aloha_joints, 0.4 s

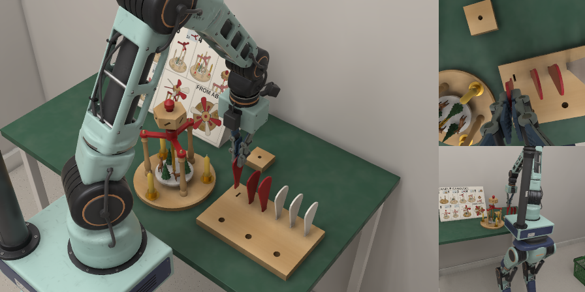R joints 28 18 27 125 -6 38 0, 417 -13 152, 3 6 -100, 4 -100 -6, 3. Torso joints 369. Base. Camera -363 -606 1061, 57 48 -67, 64 -77 0
[0.495, 0.308, 0.463, 2.175, -0.113, 0.667, 0.000, 0.02, 0.369, 0.000, 0.000, 0.000]

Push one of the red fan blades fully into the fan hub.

[0.866, 0.234, 0.602, 2.171, 0.290, 0.816, -0.608, 0.00, 0.369, 0.000, 0.000, 0.000]
